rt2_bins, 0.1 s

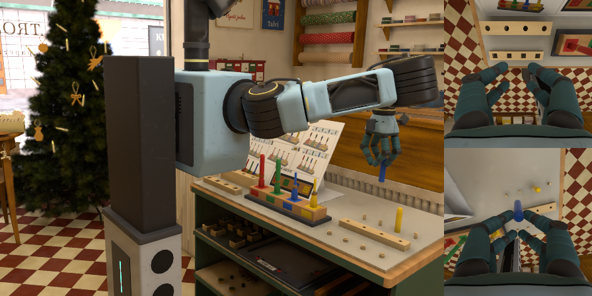R 507 -239 205, 1 0 -100, -23 -97 0, 11, tips 18 -13 131, 19 15 131, -19 8 129, -19 -9 128. L 371 281 195, 0 -1 -100, 0 -100 1, 30, tips 18 23 131, 19 -23 131, -19 -23 131, -19 23 131. Base. Camera -482 -801 481, 59 77 -23, 79 -61 1

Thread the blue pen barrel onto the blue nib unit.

0 122 136 131 128 129 166 255 128 128 128 128 128 128 128 128 128 128 128 128 128 128 128 128 128 128 186 128 128 128 128 128 128 128 128 128 128 128 128 128 128 128
